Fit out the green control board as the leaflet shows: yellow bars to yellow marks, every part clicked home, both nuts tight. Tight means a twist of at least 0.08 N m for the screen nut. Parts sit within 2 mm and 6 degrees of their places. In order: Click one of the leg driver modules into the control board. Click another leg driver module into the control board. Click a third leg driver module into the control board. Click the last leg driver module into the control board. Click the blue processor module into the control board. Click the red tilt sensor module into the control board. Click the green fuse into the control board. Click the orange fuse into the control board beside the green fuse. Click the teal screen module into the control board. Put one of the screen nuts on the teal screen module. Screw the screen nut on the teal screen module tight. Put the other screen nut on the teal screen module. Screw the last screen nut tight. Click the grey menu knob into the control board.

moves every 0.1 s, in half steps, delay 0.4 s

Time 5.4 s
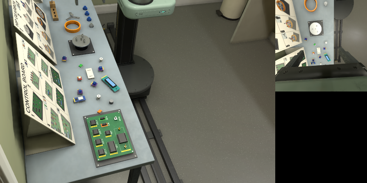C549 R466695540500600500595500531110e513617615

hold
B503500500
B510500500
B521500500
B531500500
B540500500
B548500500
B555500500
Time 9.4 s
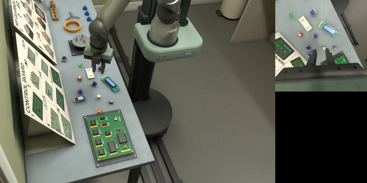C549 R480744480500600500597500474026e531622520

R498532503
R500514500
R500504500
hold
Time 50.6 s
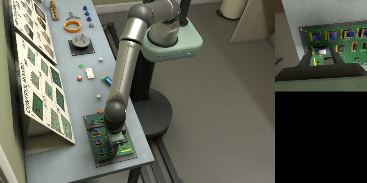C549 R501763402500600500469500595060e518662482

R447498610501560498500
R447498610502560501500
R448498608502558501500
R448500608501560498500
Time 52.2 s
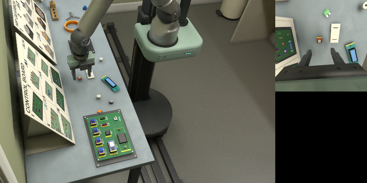C549 R460761490500600500593500536060e508633521

hold
R498508499500500500462
R497516498500498500500
R497516498
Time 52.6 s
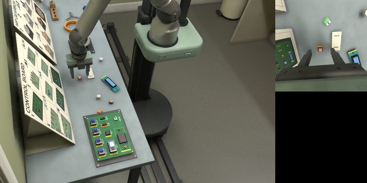C549 R459764492500600500594500535060e507634521

R498512499
R500510500
R500506500
hold
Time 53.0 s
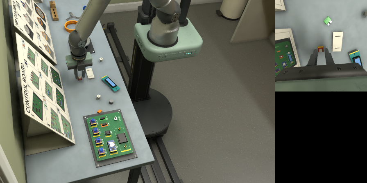C549 R458767492500600500593500536022e505636520

hold
R500500500500500500478
hold
hold
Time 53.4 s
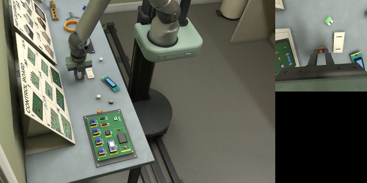C549 R458768492500600500593500536022e504637520

hold
R500492500
R501480498500502500500
R510468483500516500500
R521462459500540500500
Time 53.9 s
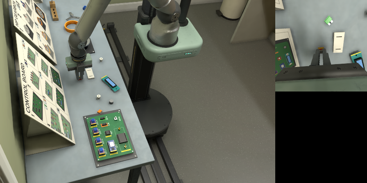C549 R458768492500600500593500536009e504637520

R528466442500560500500
R531480442500572500500
R530490443500578500500
R531496442500578500500
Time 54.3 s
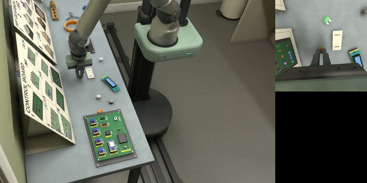C549 R460763490500600500596500527009e510633518

R531498442501580498500
R530500443500580500500
R529500441500580500500
R531500442500580500500
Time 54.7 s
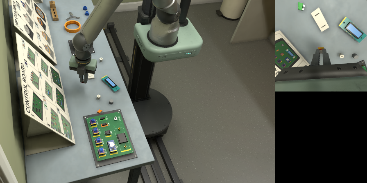C549 R467759475500600500593500464009e519634508

R531502442500580500500
R531500442500580500500
R531500442500580500500
R528500442499580502500
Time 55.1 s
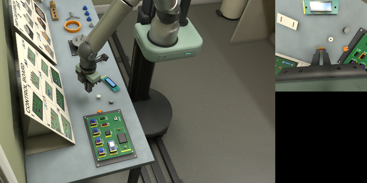C549 R474759462500600501555500417009e527637498

R528500442499582502500
R531500442498580499500
R531500442498580499500
R531500442500580500500
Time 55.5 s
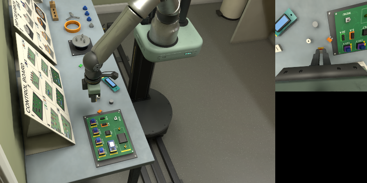C549 R480759450500600500504500400009e537642489

R531502442500580500500
R531502442500580500500
R532502440500570500500
R532506440500552500500
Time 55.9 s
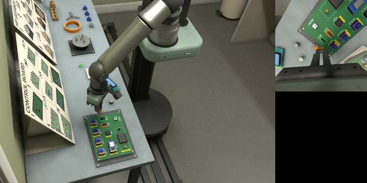C549 R487759436500600500439500421009e546649481

R525510452500534500500
R515514469
R509514484497504501500
hold
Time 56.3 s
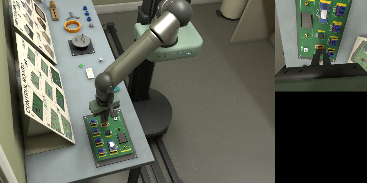C549 R493759424500600500409500458009e554657474

hold
hold
hold
R497502501
